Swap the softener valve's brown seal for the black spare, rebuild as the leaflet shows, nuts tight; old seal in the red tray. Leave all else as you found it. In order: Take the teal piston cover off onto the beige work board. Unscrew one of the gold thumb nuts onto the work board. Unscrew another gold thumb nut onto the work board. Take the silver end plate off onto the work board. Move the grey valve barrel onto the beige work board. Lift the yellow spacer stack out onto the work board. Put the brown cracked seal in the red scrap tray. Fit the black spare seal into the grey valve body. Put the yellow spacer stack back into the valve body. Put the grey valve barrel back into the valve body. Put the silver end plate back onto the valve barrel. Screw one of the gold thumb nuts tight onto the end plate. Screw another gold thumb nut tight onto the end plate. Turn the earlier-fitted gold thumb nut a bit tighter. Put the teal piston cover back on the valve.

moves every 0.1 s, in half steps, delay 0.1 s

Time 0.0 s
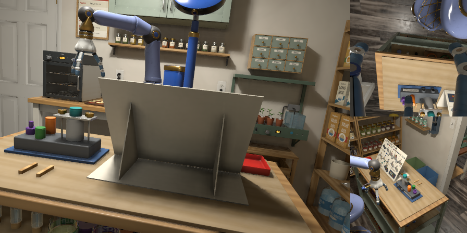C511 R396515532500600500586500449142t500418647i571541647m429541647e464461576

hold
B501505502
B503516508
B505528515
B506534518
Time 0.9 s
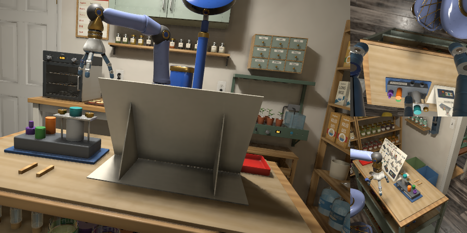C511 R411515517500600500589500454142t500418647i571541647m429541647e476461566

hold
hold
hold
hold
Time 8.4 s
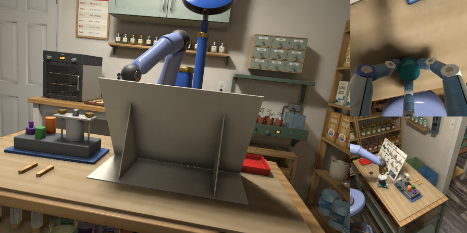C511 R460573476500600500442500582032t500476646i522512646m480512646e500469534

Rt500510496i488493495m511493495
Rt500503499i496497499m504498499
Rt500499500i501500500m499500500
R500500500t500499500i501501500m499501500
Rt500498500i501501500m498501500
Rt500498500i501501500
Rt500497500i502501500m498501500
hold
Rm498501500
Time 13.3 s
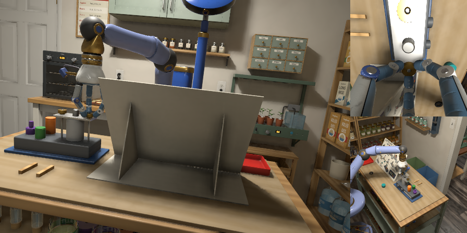C511 R436542438500600500559500581021t500482647i516510647m484510646e488492500

R500498500500430498500
R500498500500402498500m508496496
R500498500500386500500t500507497i491493495m509496496
R500498502500378500500t500508497i490492495m510495495e493486511
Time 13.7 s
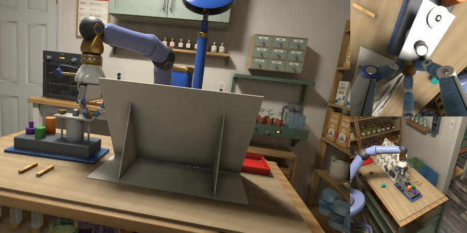C511 R436541438501600500508500600021t500482646i516510647m483509646e486490501

R500498502500376500500i489492494m511495494
R500500500500376500500t500508497i493492496m509497496
R500502500500376498500t500509496i495488496m510497496
R500502500502376498500t500510496i494488495
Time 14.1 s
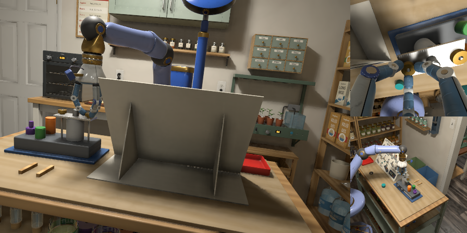C511 R436541439499600500427499568021t500482647i514511646m484509646e484487504

R500500500502378498500t500509496m509495496
R500500500500376498500
R500500500500378498500e489490511
R500500500500378500500
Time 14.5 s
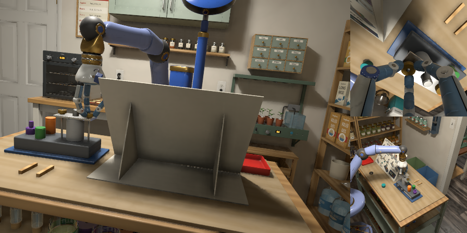C511 R436541439500600500403500475020t500481647i515510647m485510646e479483507

R500500500500376500500
R500500502500376500500
R500500502502376500500
R500502502502378500500t500510495i492488494m508497496
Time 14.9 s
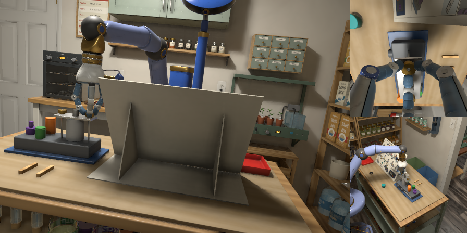C511 R436541439499600499449499414021t500482647i516510647m485509646e477481509

R498500502502376498500
R498500502502378498500e485500506
R498500502502378500500
R498500502500378500500t500509496m506494497
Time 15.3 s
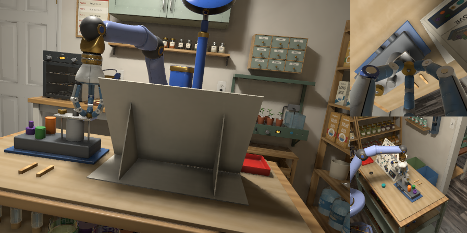C511 R436541438500600500536500407020t500482646i516510647m485510645e473480511

R496500502500378500500
R496500502502376500500
R496500502502378500500
R496500501502378500500
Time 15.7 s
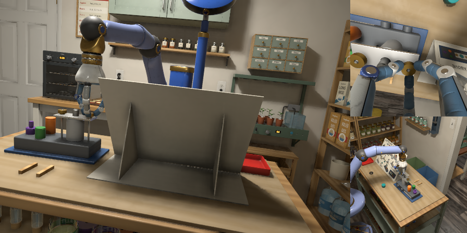C511 R436541438500600500595500470021t500482646i516510646m485510646e469480513

R496500501500378500500e488500503
R496500501500378500500
R496500501500382500500
R496500501500410500500
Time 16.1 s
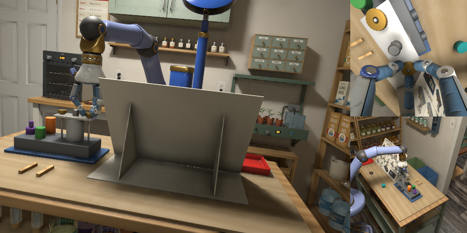C511 R436541438500600500584500555021t500482646i516510646m485510646e466480514

R496500501500440500500
R496500501500456500500
R496502501500460500500e483500506
R496504501500460500500e453504514
